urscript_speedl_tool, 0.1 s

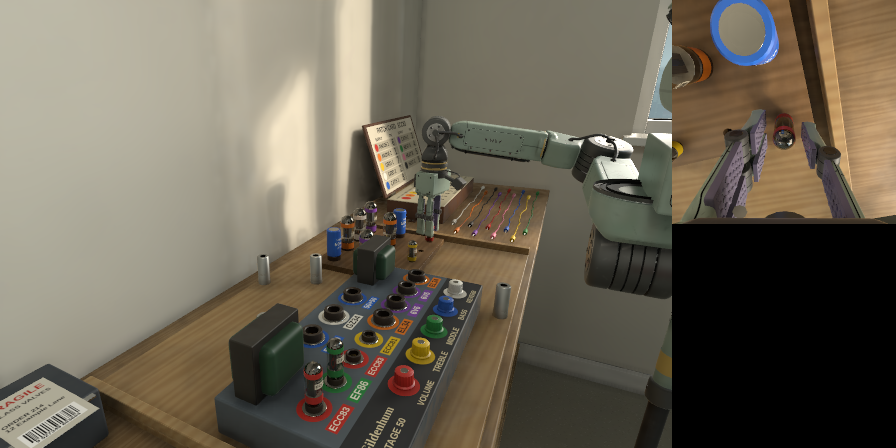R 244 363 1040, 0 100 0, 69 0 73, 36. Base. Camera 432, 0 32 95, 100 1 0

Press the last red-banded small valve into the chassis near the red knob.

speedl(in_tool([0.000, 0.000, 0.000, 0.00, 0.00, 0.00]), a=5)
rq_move(179)
set_base([0.000, 0.000, 0.00])
